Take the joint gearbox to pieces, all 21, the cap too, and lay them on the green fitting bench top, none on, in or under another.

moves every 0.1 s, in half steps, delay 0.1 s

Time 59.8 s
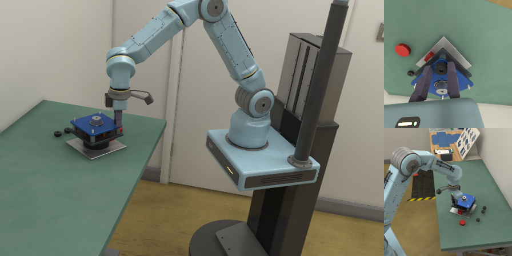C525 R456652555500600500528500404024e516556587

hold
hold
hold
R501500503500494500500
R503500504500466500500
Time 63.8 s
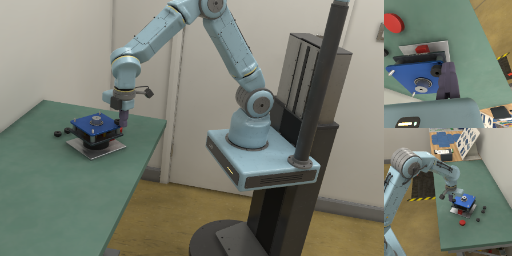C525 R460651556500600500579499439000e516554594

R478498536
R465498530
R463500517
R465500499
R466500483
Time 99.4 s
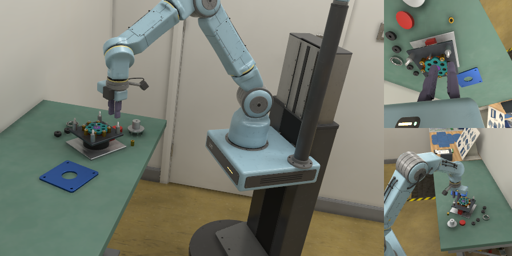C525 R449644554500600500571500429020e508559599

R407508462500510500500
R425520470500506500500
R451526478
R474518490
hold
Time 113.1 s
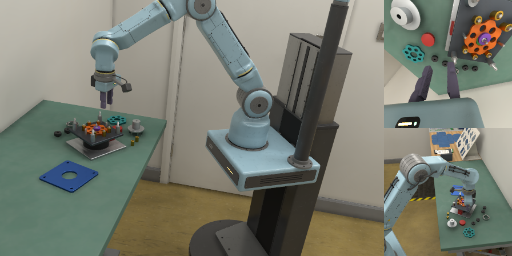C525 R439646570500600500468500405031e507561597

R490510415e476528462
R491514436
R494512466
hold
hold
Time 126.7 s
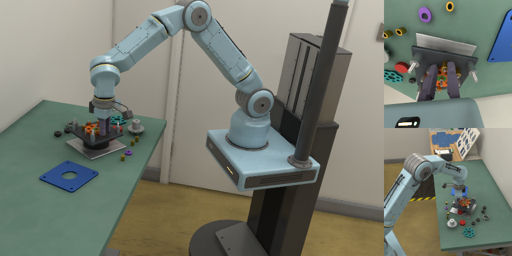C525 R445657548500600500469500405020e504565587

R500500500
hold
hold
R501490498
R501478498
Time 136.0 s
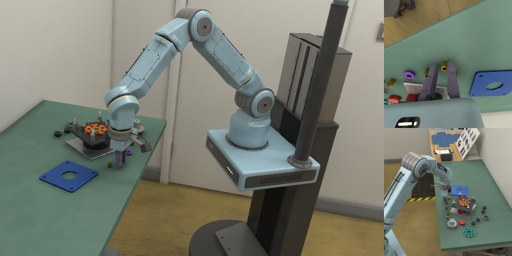C525 R462671526500600500469500405020e506570573

hold
R499498497
R497492496
R496470498
R491444505
R476428522
R457426539
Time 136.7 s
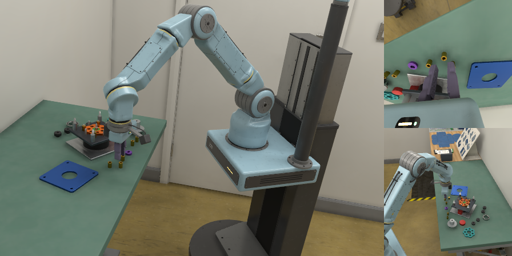C525 R459660527500600500469500405020e509566576

R440434551
R433446556
R428460561
R424470565
R421482566
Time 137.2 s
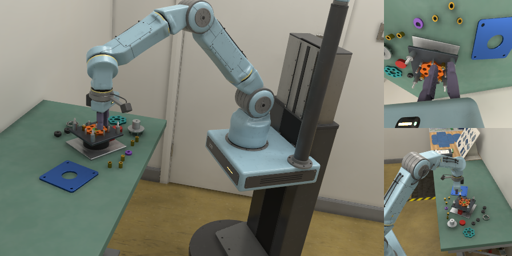C525 R441646543500600500469500405020e504566585

R427494563
R442510550
R461522534
R481518517
hold
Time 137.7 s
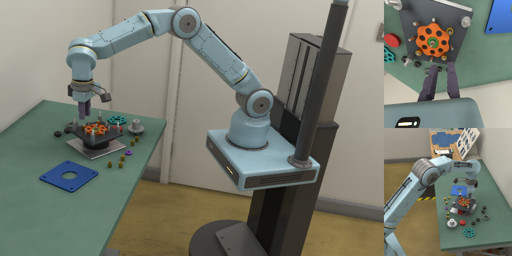C525 R427648554501600500469500405020e496572589

hold
hold
R499516497
R501530498
R501536498
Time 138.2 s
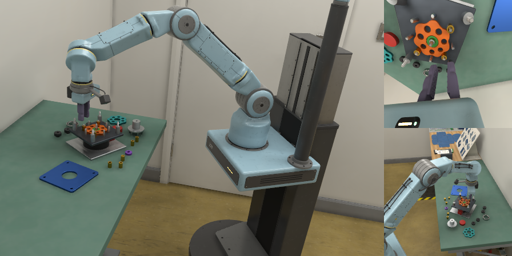C525 R427652554500600500469500405020e496573589

R500532500
R500526500
R500516500
R501508503
R502504505
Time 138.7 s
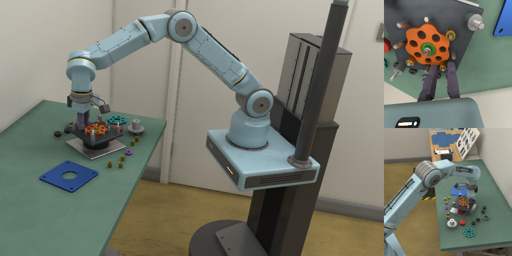C525 R427657554500600500469500405020e494575588

hold
hold
R501500498500500500488
hold
R500500500
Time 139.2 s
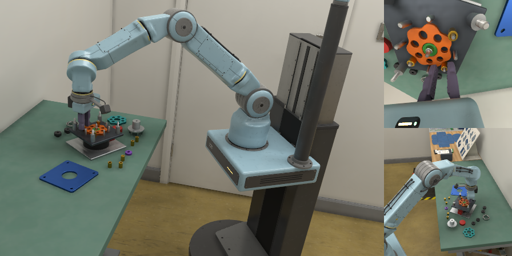C525 R427657555500600500469500405014e494575589

hold
hold
hold
R500498500
R500488500
R500476500e503494508
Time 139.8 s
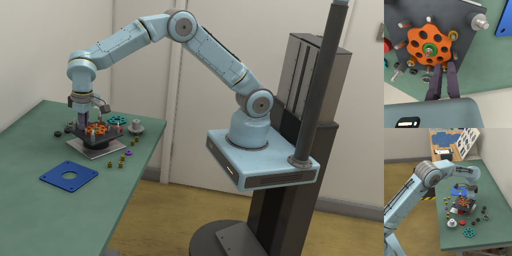C525 R427656555500600500469500405011e495574589

R500470500
R500470500
R500478500
R500492500
hold
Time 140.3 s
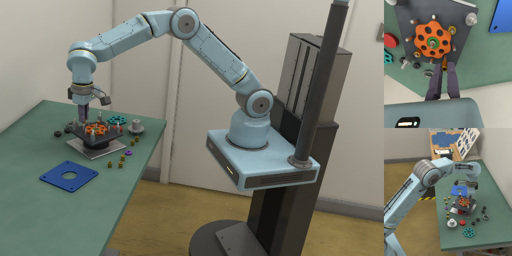C525 R427651555500600500469500405011e496573590

hold
R506476492
R517454479
R535456455
R550476433
R559500424
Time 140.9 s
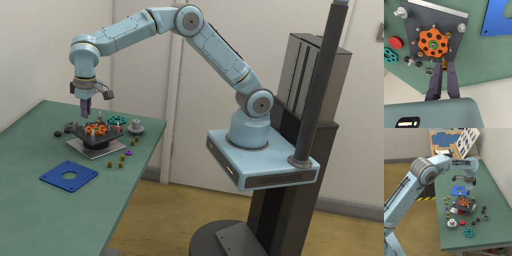C525 R433643548500600500469500405011e501568586

R560514422
R559532424
R557542428
R554550431
R549558435
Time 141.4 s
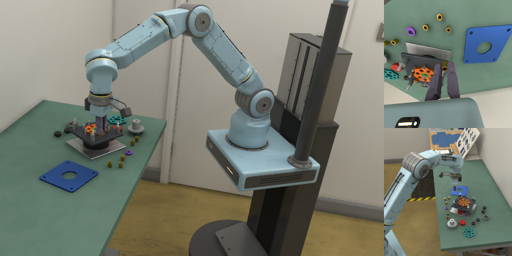C525 R449650528500600500469500405011e507568575

R542570445
R534574458
R518564477e486526482
R507548490
R501530498
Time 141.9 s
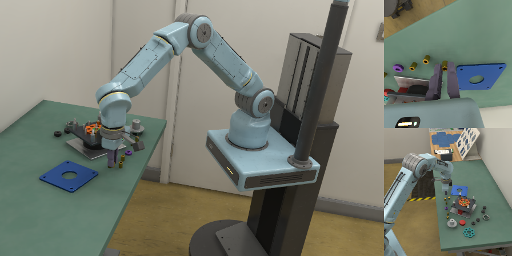C525 R458668517500600500469500405011e505575568

R502516501
hold
R499500502500500500510
R498500499500500500509
hold
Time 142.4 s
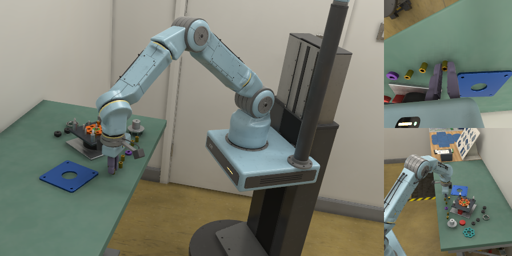C525 R458671517500600500469500405017e504576567

hold
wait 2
R499498497
R497492496
R496470505
R492446521500504500500
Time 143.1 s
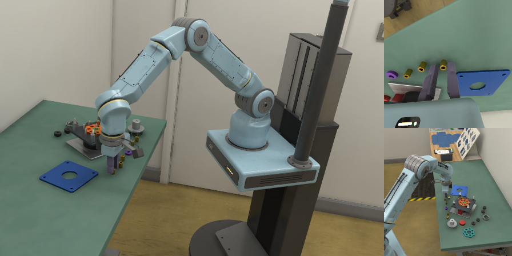C525 R457668516500600500469500405020e505575568

R481438549500512500500
R469444574500520500500
R461454590500526500500
R461460594500528500500
R460470596500530500500
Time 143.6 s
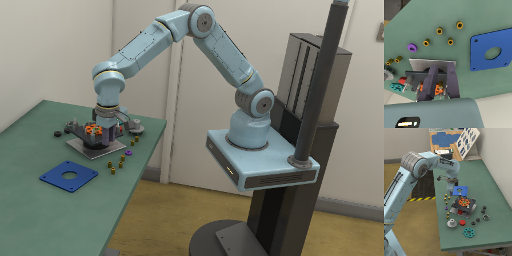C525 R449654536500600500452500413020e507566580

R459474598500530500500
R456478599500528500500
R460482592500524500500
R466488579501516498500
R475494561501508498500
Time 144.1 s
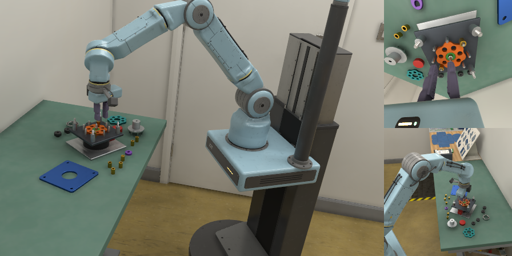C525 R438648561500600500433500426020e506563591

R486500533
hold
hold
hold
R500516500e493504505
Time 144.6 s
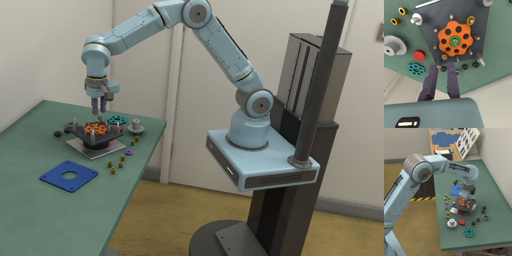C525 R436648565501600500432500427020e505563592

R498532499
R498538499
R501532498499500502500
R500524500
R499516502
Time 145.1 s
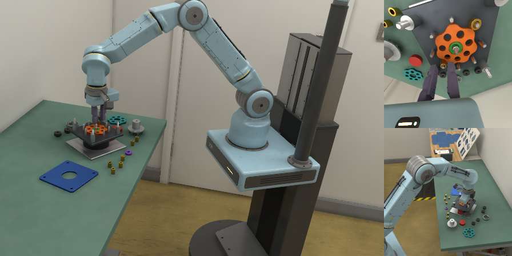C525 R436656565500600500432500427020e502566593

R501508503
R503504504
R504500502
R502500501
hold
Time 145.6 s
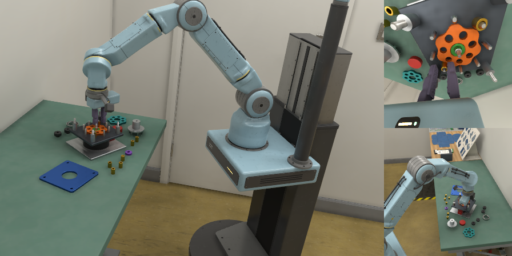C525 R436657565500600500432500427020e502566593

R500500500500500500488
hold
hold
hold
R500498500
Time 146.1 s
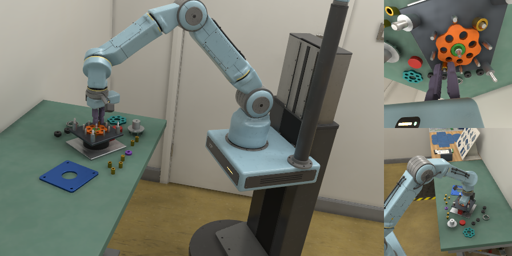C525 R437657566500600500432500427011e502566593

R500488500500500500497
R500478500500500500497
R500470500500500500497
R498468499500500500504
R500480500
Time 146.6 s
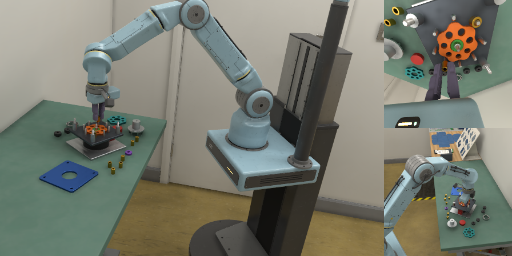C525 R436652565500600500432500427011e504564593

R500494500
hold
hold
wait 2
R509480513
R520464527
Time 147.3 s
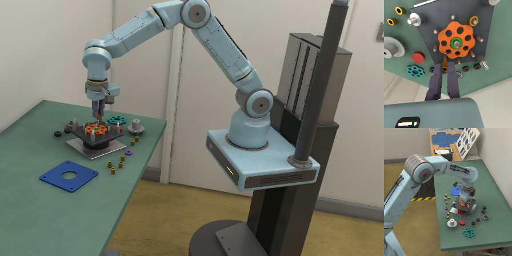C525 R437649566500600500432500427011e505562594

R536470553
R550494571
R557514579
R556530576
R550546571
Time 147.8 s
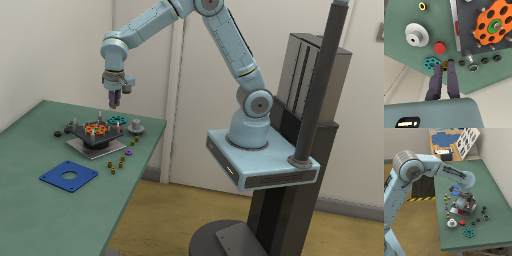C525 R450649584499600499432499427011e516553603

R545556567
R537566556
R530574543
R515564523
R507548508
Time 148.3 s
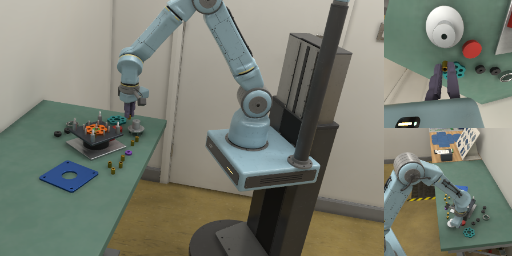C525 R459666598500600500432500427011e513555608

R502528501
R500516500
hold
R500500500500498500510
R500500500500498500509
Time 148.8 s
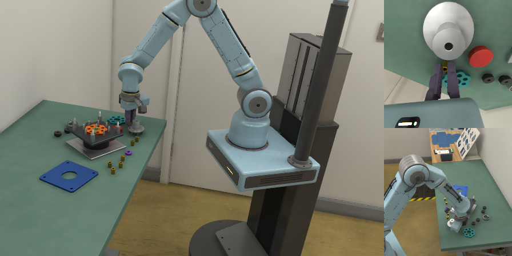C525 R459671598500600500432500427012e510557607

hold
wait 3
R499498497
R495492496
R495472493
R494452486e525482503
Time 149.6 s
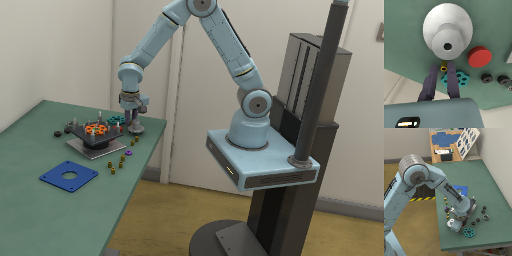C525 R458669597500600500432500427020e511556607

R486440464
R475442441
R467452422
R465464416
R464472414
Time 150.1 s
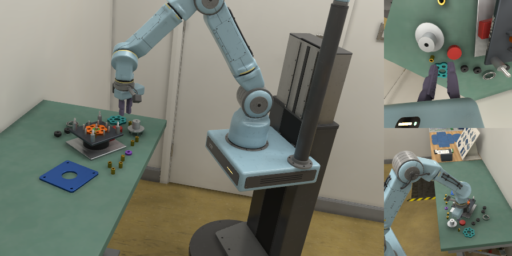C525 R452655583500600500432500427020e514555601

R464476414
R462480413
R463484411
R462486408
R464490414
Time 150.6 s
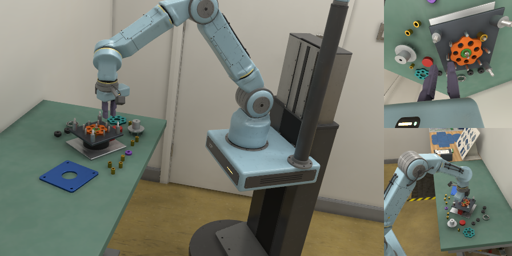C525 R443649559500600500432500426020e507562589

R471496431
R478500449
R488502474
hold
R500500500
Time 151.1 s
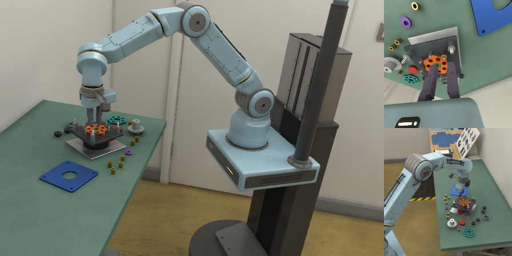C525 R437648545500600500432500427020e503568582

hold
R500502500
R499516502500502500500
R499530502
R499534502
R502530501
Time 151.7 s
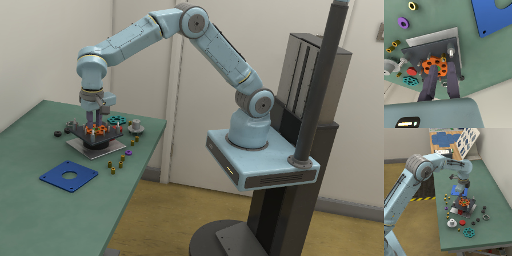C525 R437652545500600500432500427020e502570582

R500524500
R500518500
R502510501
R505502504
R503500504
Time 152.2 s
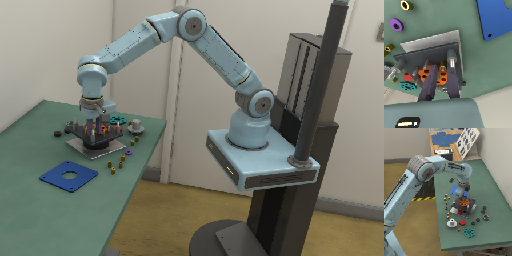C525 R437657545500600500432500427020e501570581

hold
hold
R500500500500500500488
hold
hold
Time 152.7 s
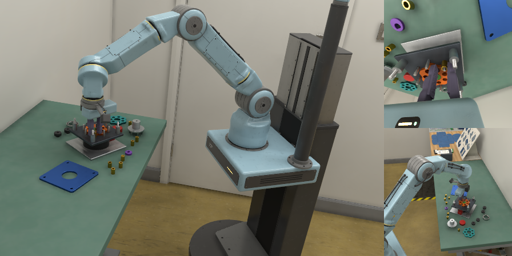C525 R437657546500600500432500427016e501570581

hold
hold
R500500500500500500497
R500494500500500500497
R500482500500500500504
R500472500
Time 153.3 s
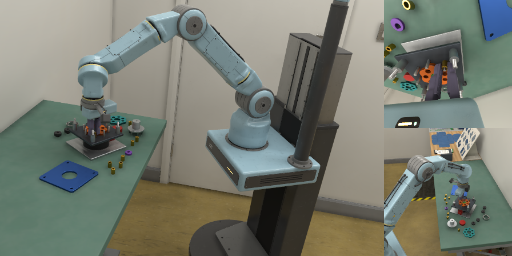C525 R437656546500600500432500427011e502570582

R501468498
R500474500
R500486500
hold
hold
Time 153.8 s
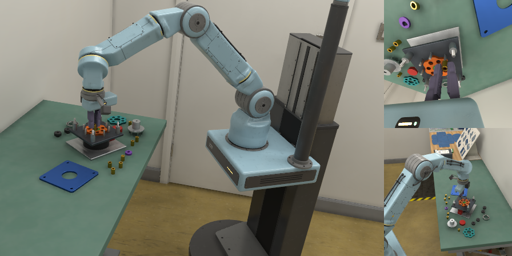C525 R437650546500600500432500427011e503568582

hold
R503476488
R508456475
R519466447e511496481
R530494421e508508466
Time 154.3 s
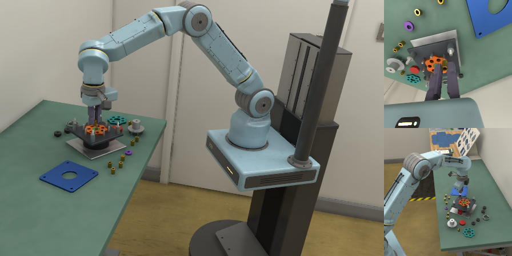C525 R439644540500600500431500427011e505567580

R532522411
R531540413
R529554418
R528562425
R523568434
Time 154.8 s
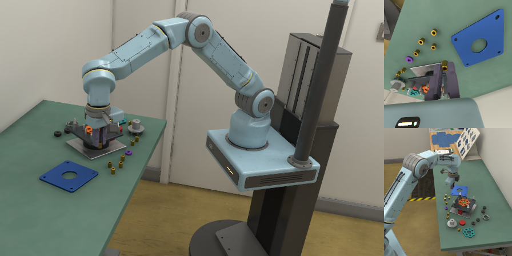C525 R448655517500600500432500427011e505575567

R521572443
R512564466
R504546487
R501530498
R500514500
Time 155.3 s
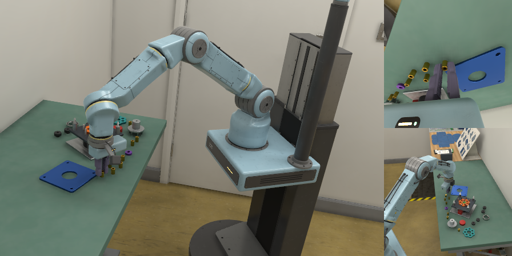C525 R451670509500600500432500427011e503583560

R500506500
R500502500500500500510
R500502500500500500509
hold
hold
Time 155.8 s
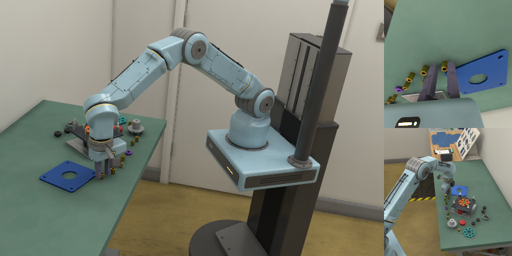C525 R451671509500600500431500427020e503583559

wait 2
R498498499
R497492496
R496468503500496500500
R497442512502488501500
R491430536503468499500
R488436556505446498540
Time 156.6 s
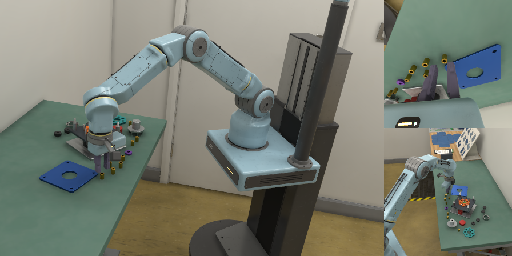C525 R450662511500600500437500422020e505578563

R484446570505434498540
R485456573505428498540
R484468574507428499540e494472559
R485472577507428499531
R483476581505430498500
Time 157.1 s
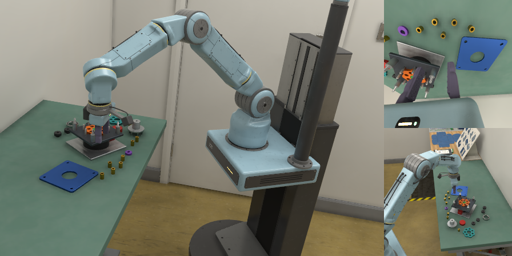C525 R445650530499600506495505400063e504569578

R482484582505436498500
R482496574504454500500
R488506556503476499500
R493506532
R497502510500498500500
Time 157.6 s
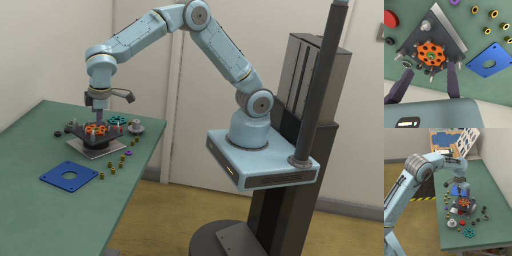C525 R441648549497600508537509407072e503565589

hold
hold
R500516500500498500500
R500534500
R500542500500498500500
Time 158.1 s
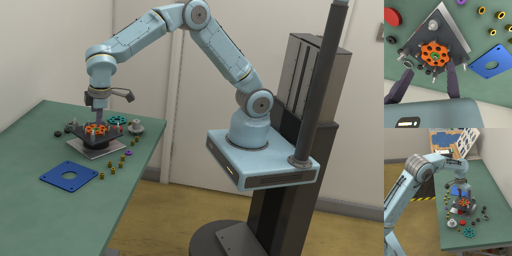C525 R441650549497600508538508408072e502566589

R500538500
R501530498
R500524500
R499512502
R497504505498500499500
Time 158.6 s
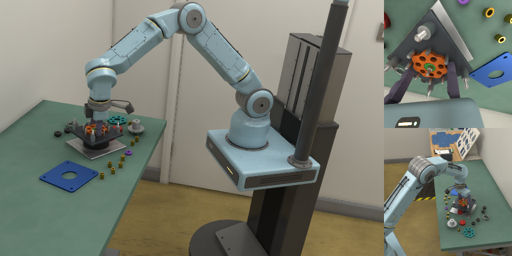C525 R441659549497600508539508408072e500569588

R498502504491500496500
R499504502486500493500
R499502502488500497500
hold
R501500498
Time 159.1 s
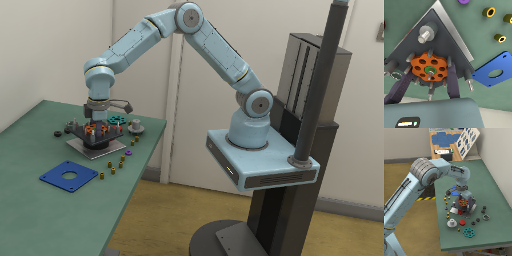C525 R441659550500600500539500408072e499569592

hold
R500500500500500500492
R500500500
hold
hold
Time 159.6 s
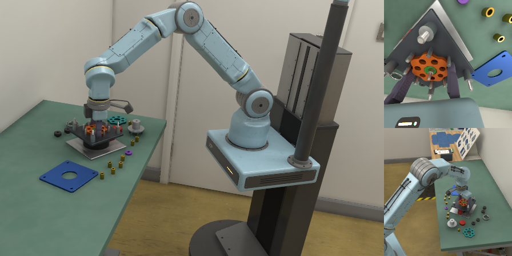C525 R441659549500600500539500408068e499569592

R500492500
R500478500500500500494
R500466500
R500460500
R500468500
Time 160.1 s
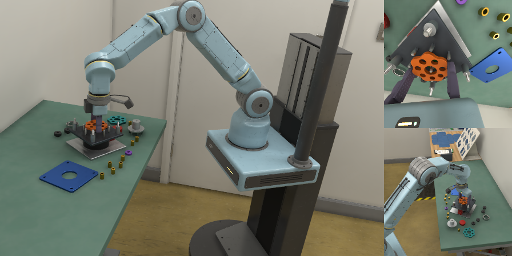C525 R441653549499600500539500408068e501567592

hold
hold
R500500500
hold
R497488507
R491470522
